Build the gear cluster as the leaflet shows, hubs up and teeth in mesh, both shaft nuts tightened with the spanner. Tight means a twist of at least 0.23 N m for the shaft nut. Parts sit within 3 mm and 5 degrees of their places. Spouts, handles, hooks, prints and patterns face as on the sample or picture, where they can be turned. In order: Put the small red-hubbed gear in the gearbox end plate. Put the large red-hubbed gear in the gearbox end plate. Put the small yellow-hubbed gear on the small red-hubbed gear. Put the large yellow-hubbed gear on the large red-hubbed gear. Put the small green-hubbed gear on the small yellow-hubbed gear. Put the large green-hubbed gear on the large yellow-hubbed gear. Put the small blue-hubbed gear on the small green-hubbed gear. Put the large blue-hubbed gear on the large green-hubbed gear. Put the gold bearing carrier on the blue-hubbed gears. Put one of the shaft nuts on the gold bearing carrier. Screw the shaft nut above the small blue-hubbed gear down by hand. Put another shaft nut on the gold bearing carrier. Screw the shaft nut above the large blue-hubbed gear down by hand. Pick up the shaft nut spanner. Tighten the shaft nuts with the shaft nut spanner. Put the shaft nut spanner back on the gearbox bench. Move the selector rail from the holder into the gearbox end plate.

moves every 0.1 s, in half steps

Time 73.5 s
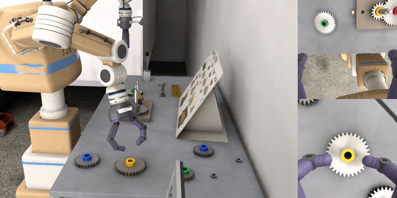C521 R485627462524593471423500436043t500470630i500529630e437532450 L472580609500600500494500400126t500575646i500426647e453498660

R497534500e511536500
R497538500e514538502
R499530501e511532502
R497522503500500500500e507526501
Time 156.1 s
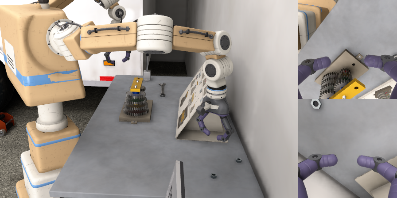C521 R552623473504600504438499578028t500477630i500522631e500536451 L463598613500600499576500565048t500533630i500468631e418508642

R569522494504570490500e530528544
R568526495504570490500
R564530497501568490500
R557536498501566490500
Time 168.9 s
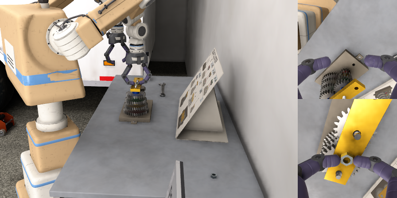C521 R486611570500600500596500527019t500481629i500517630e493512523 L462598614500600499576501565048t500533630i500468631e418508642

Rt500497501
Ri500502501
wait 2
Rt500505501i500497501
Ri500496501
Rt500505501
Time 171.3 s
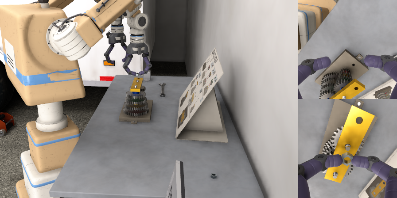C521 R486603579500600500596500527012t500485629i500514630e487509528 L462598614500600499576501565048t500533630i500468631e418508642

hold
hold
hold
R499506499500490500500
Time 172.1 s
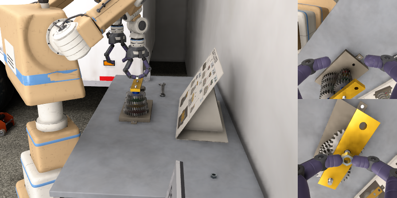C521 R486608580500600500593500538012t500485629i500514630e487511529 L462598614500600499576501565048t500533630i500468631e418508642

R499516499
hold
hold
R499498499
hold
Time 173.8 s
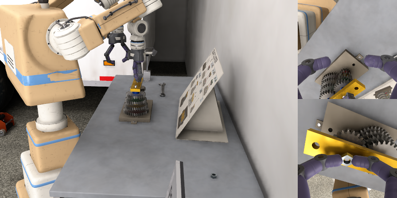C521 R486609580500600500524500403012t500485630i500514630e494521529 L462598613500600499576501565048t500533630i500468631e418508642

R499498499500616500500e497498503
R500498497500612500500
R500498497500612500500e497500503
R500500497500616500500
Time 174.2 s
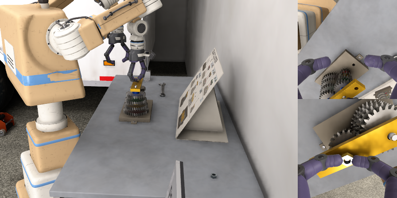C521 R486609580500600500437500423012t500485630i500514630e494521529 L462598614500600499576501565048t500533630i500468630e418508642

R500498497500614500500e497498503
R500498497500614500500
R500500497500612500500e497498503
R500500497501614501500
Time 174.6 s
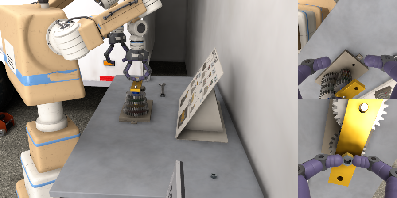C521 R486610580500600500400501494012t500486629i500514630e494521529 L462598614500600499576501565048t500533630i500468631e418508642

R500498497500616500500e499500501
R500498497500616500500e499504504
R500498497500612500500e497498503
R500500497501612501500
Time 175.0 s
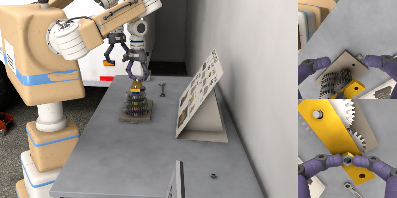C521 R486610580501600500428500569012t500486629i500514630e494521529 L462598614500600499576501565048t500533630i500468631e418508642

R498500496500616500500e499500501
R498498496500616500500e494494503
R499498499500612500500e494494503
R499498499501612501500
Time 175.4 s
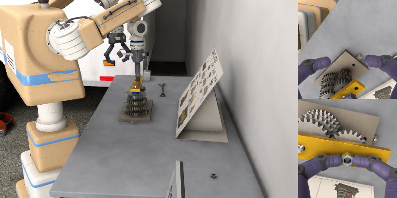C521 R486610580501600500502500600012t500485629i500514630e493521529 L462598614500600499576501565048t500533630i500468631e418508642

R497498497500606500500e501504501
R499498499500570500500
hold
hold
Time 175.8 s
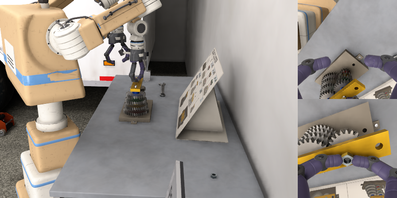C521 R486610580501600500541500591012t500485629i500514630e493521530 L462598614500600499576501565048t500533630i500468631e418508642

hold
Rt500503499i500495498
R499498499500496500500t500500501i500499500
R497498497500486500500t500498500i500502500
R497498497500470500500t500496500i500504500
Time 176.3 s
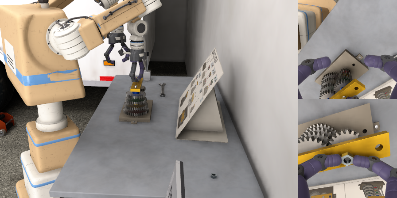C521 R486610580501600500535500594015t500483630i500515630e493521530 L462598614500600499576501565048t500533630i500468631e418508642

R499498499500434500500e492484500
R499498499500400500500
R497496497500382500500i500502500
R497496497500380500500t500499500e484478502
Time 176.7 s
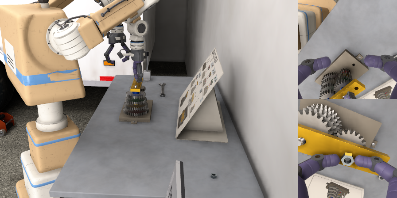C521 R486610580500600500466500594021t500481630i500518630e492517529 L462598614500600499576501565048t500533630i500468631e418508642

R499496499500378500500
R499496499500378500500
R499496499500380500500
R499498499500380500500e480478503
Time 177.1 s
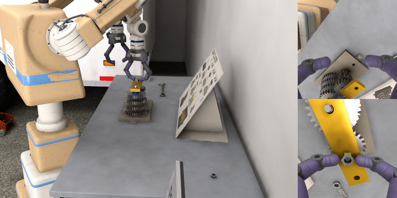C521 R486609580500600500406500534022t500480630i500519630e488513530 L462598614500600499576501565048t500533630i500468631e418508642

R499498499500380500500
R497496497500378500500
R497496497500376500500e492492503
R499496499500380500500e499500501
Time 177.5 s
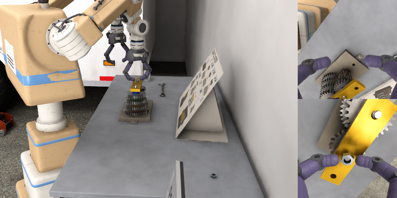C521 R486609580500600500414500449022t500480630i500519630e484509530 L462598614500600499576500565048t500533630i500468631e418508642

R499498499500380500500
R499498499500378500500e499502501
R499496499500378500500e503504500
R499496499500376500500e503504500
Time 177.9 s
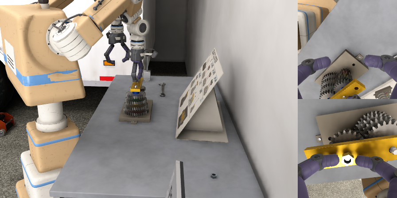C521 R486609580500600500485500401022t500480630i500519630e484509531 L462598614500600499576501565048t500533630i500468630e418508642

R500496497500380500500e501502501
R499496499500380500500e503504500
R499496499500378500500
R497498497500378500500e500502503
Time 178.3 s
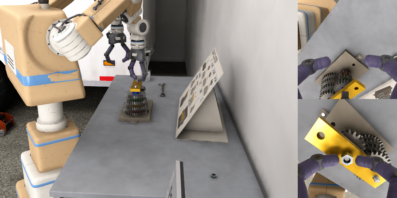C521 R486609580500600499566499425022t500480630i500519630e484509531 L462598614500600499576501565048t500533630i500468631e418508642

R497496497500378500500e504504501
R499498499500378500500
R499498499500378500500
R499496499500386500500
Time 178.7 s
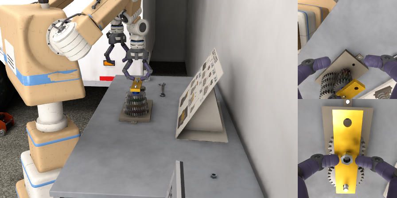C521 R486609580500600499600500503022t500480630i500519630e482507531 L462598614500600499576501565048t500533630i500468631e418508642

R499496499501426501500
hold
R498498496500496500500
hold
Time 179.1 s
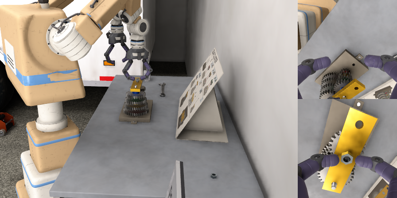C521 R486609580500600500597500524022t500480630i500519630e481506531 L462598614500600499576501565048t500533630i500468631e418508642

Rt500506500i500495500
hold
R499498499i500495500
R499498499500502500500t500498500i500495500
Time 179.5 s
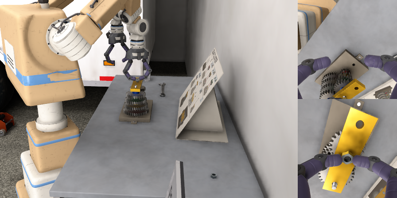C521 R486609580500600500597500524013t500485630i500515631e481506531 L462598614500600499576500565048t500533630i500468631e418508642

R499498499500504500500t500499499i500498499
R499498499500514500500t500503498i500495497
R499498499500530500500t500506497i500492495
R499498499500564500500i500491495
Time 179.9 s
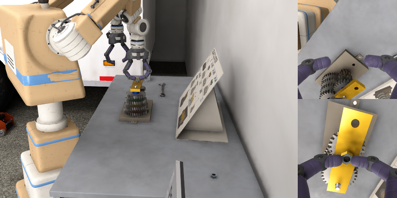C521 R486609580500600499600500508012t500485629i500513630e481506531 L462598614500600499576501565048t500533630i500468630e418508642

R499498499500600500500i500493497
R499498499500618500500
R499498499501622499500t500505498i500492497
R499500499501620499500t500506498i500491496
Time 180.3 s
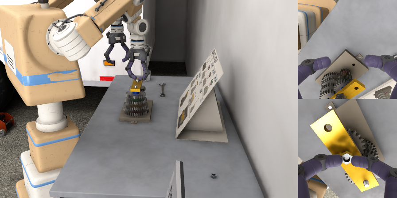C521 R486609580500600500572500430011t500485629i500513630e486510530 L462598613500600499576500565048t500533630i500468631e418508642

R499500499500620500500
R499500499500620500500
R500500500500620500500
R500500500500622500500
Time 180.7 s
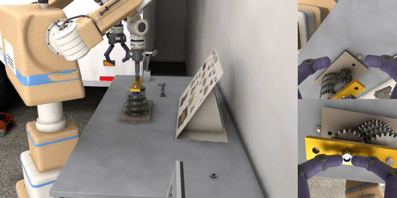C521 R486609580500600500493500400011t500485630i500513630e490515529 L462598614500600499576500565048t500533630i500468631e418508642

R500500500500622500500
R500500497500622500500
R500500497500624500500e510520501
R500500497500622500500t500506497i500489495
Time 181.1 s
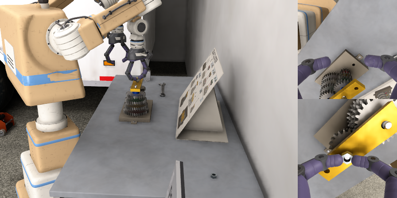C521 R486609580500600500418500443011t500486630i500513630e493520529 L462598614500600499576501565048t500533630i500468630e418508642

R500500497500622500500e502508504
R500500497500620500500e496498504
R500500497500622500500e499500501
R500500497500620500500e499500501
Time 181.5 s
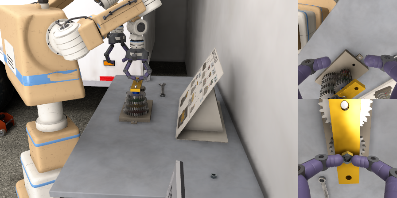C521 R486609580501600501403500526011t500486630i500514630e494520529 L462598614500600499576501565048t500533630i500468630e418508642

R500500497500622500500
R500500497500622500500e499502504
R500502497501624501500e499500501
R500502497500622500500e497498503
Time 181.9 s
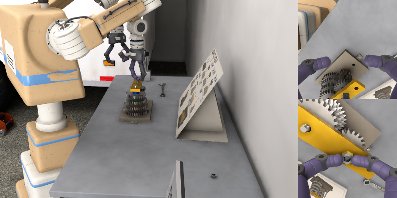C521 R486609580501600500459500591011t500486630i500514631e493520529 L462598614500600499576501565048t500533630i500468630e418508642

R500500497500622500500e500506503
R500500497500622500500e500504503
R500500497500614500500
R500500497500574500500
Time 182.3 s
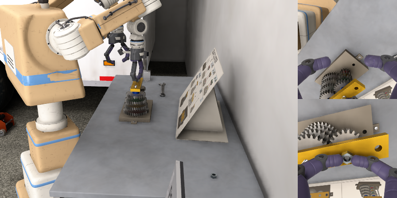C521 R486609580501600499539500592011t500486630i500513631e493521529 L462598614500600499576500565048t500533630i500468631e418508642

R498502496500528500500
hold
hold
Rt500504497i500492496
R500500497500494500500t500501499i500497499
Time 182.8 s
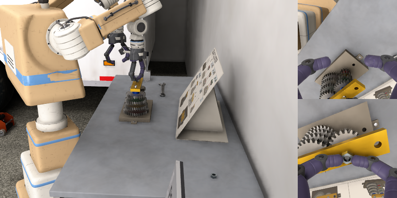C521 R486609580501600499544500590011t500485630i500513630e494522529 L462598614500600499576501565048t500533630i500468631e418508642

R500500497500484500500t500499500i500501500
R498500496500470500500t500497500i500503500
R497500497500434500500t500495501i500506500e493486499
R497500497500398500500t500495500i500506500
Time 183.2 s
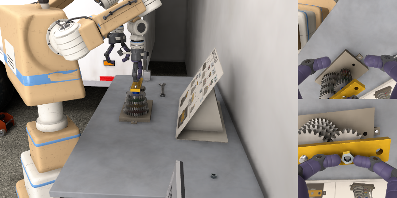C521 R486609580501600500510500599019t500481630i500517630e493521529 L462598614500600499576501565048t500533630i500468631e418508642

R496498499500382500500t500497500
R497496500500382500500t500499500i500502500e487478502
R499496499500378500500
R499498499500380500500i500499500
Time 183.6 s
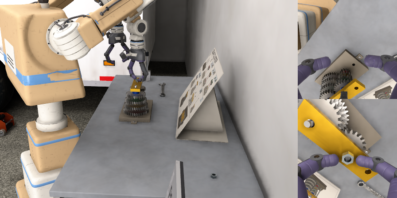C521 R486609580501600500431501573024t500479630i500520630e491516529 L462598614500600499576501565048t500533630i500468630e418508642

R499498499500380500500e484480502
R499498499500378500500
R497498497500380500500
R497498497500382500500e482482505
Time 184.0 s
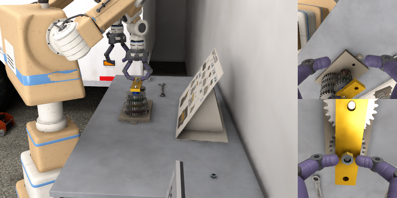C521 R486609580500600500400500494023t500480630i500519630e487512530 L462598614500600499576501565048t500533630i500468630e418508642

R499496499500380500500
R499496499500378500500
R499498499500380500500e494496503
R500498497500382500500e501504501
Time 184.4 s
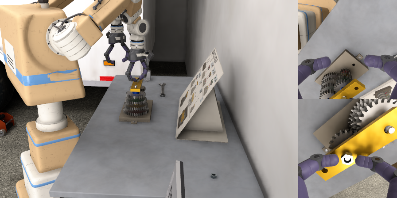C521 R486609580500600500441500420023t500480630i500519630e484508531 L462598614500600499576500565048t500533630i500468631e418508642

R499498499500378500500e504506501
R499498499500378500500e501504501
R499496499500380500500e501504501
R499496499500378500500e501504501
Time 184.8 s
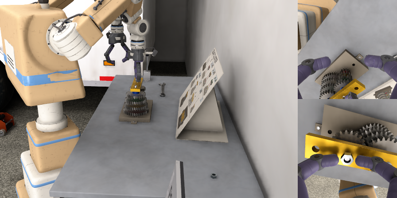C521 R486609580500600500525500403023t500480630i500519630e484509531 L462598614500600499576501565048t500533630i500468631e418508642

R499498499500380500500
R497498497500382500500e499502504
R497498497500382500500e506506500
R499498499500378500500e504506501
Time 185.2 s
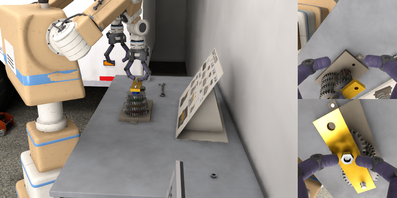C521 R486609580500600499590500456023t500480630i500519630e484509531 L462598614500600499576500565048t500533630i500468631e418508642

R499498499500380500500e499502501
R499498499500386500500
R499498499500428500500
R499496499500472500500
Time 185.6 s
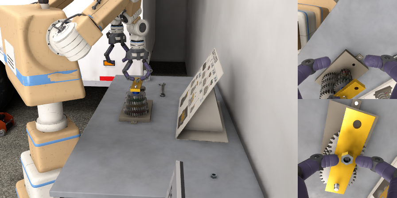C521 R486609580500600499598500519023t500480630i500519630e483508531 L462598614500600499576501565048t500533630i500468631e418508642

hold
hold
Rt500505500i500495500
hold
R497498497500502500500t500504500i500495500
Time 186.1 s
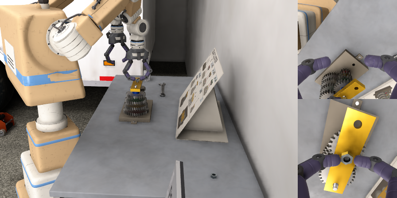C521 R486609580500600499598500520016t500483630i500516630e482508531 L462598614500600499576501565048t500533630i500468631e418508642

R497498497500506500500t500498500i500495500
R499498499500514500500t500499500i500499500
R499498499500530500500t500501499i500496498
R497498497501566499500t500505497i500493495
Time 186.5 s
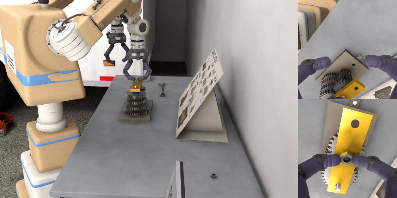C521 R486609580500600499600500509014t500483630i500514631e483508531 L462598614500600499576501565048t500533630i500468631e418508642

R497498497501600499500t500506497i500491495
R497498497500618500500
R499498499501622501500t500505498i500490495
R499498499500622500500
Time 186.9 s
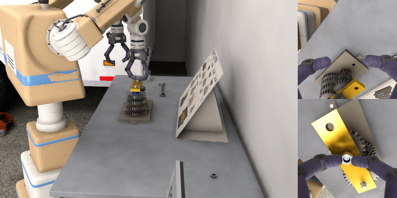C521 R486609580500600500577500436012t500485629i500513630e488512530 L462598614500600499576500565048t500533630i500468631e418508642

R499498499500622500500
R499498499500620500500t500506497
R499498499500622500500
R499500499500620500500e510520504
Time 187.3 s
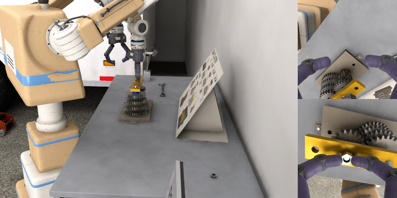C521 R486609580499600500499500400011t500485629i500513630e492517529 L462598613500600499576500565048t500533630i500468630e418508642

R499500499499622499500
R499500499500624500500
R500500500500624500500e507516501
R500500500500620500500
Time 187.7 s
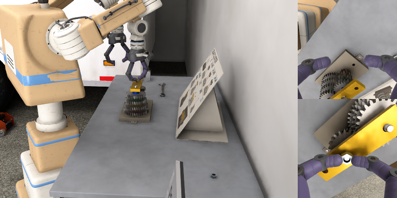C521 R486609580500600500422500437011t500485629i500513630e494521529 L462598614500600499576501565048t500533630i500468631e418508642

R500500500499622499500e497500503
R501500499500624500500e497498503
R500500497500620500500e497498503
R500500497500620500500
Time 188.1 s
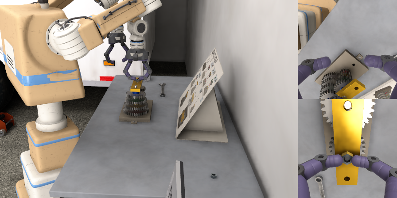C521 R486609580500600500402500521011t500485629i500514630e494521529 L462598614500600499576500565048t500533630i500468630e418508642

R500500497500620500500e499502504
R500500497500620500500e496494502
R500500497500622500500e497498503
R500500497500622500500e500504503
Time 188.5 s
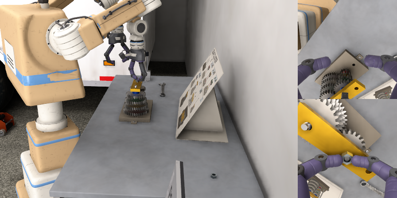C521 R486609580501600500453500589011t500485629i500513630e493521529 L462598614500600499576501565048t500533630i500468631e418508642

R500500497500622500500e500506503
R500500497500622500500e499502501
R500500497500614500500
R500500497500572500500e501504501
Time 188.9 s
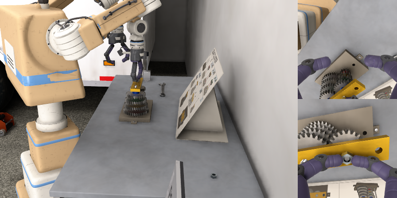C521 R486609580501600500537500593011t500485629i500513630e493521530 L462598614500600499576501565048t500533630i500468631e418508642

hold
R498498496500504500500
hold
hold
R498500496500498500500t500504498i500492496
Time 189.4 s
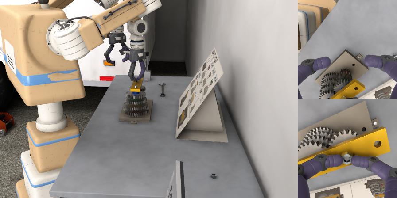C521 R486609580500600500548500587011t500485629i500513630e493521529 L462598614500600499576501565048t500533630i500468631e418508642

R498500496500494500500t500501500i500497499
R498500496500486500500t500499500i500501500
R498500496500470500500t500496500i500503500
R498498496500434500500t500495500i500505500
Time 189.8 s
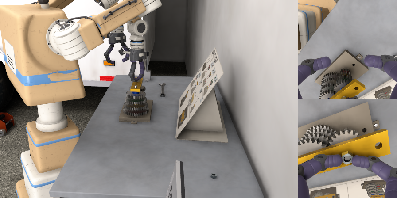C521 R486609580500600500539500592014t500484629i500515630e493521529 L462598614500600499576501565048t500533630i500468630e418508642

R499498499500400500500t500497500
R499498499500382500500e486478503
R499498499500382500500
R499496499500380500500i500501500
